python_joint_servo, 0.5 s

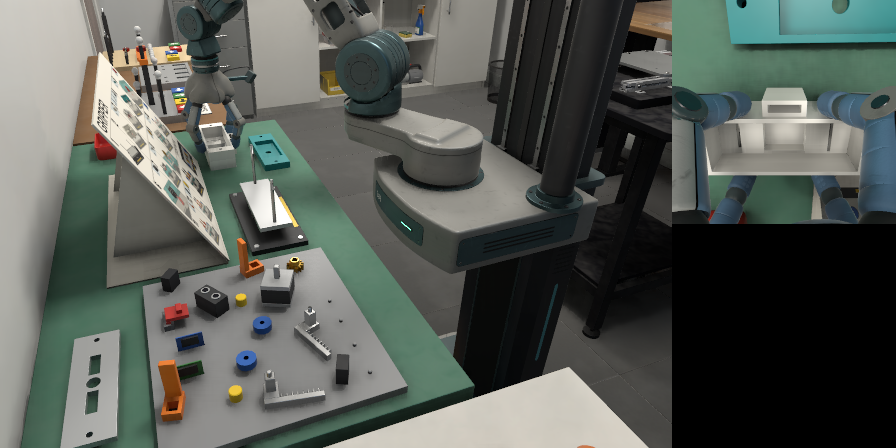R joints 64 -17 28 103 0 48 -90, 405 -436 891, 0 0 -100, 73 69 0, 86, tips 0 -52 158, 52 0 158, 0 53 158, -53 0 158. Torso joints 591. Base. Camera 545 741 1359, -30 -80 -53, -93 36 -1
arm.servo_j([1.111, -0.299, 0.495, 1.802, 0.003, 0.842, -1.573])
arm.gripper.move(0.086)
arm.move_thumb(0.000, -0.052, 0.158)
arm.move_index(0.052, 0.000, 0.158)
arm.move_middle(0.000, 0.053, 0.158)
arm.move_ring(-0.053, 0.000, 0.158)
torso.move(0.591)
base.move(0.000, 0.000, 0.000)

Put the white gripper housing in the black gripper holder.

arm.servo_j([1.110, -0.297, 0.474, 1.798, 0.002, 0.869, -1.574])
arm.gripper.move(0.067)
arm.move_thumb(0.000, -0.037, 0.154)
arm.move_index(0.029, 0.000, 0.152)
arm.move_middle(0.000, 0.029, 0.152)
arm.move_ring(-0.029, 0.000, 0.152)
base.move(0.000, 0.000, 0.001)
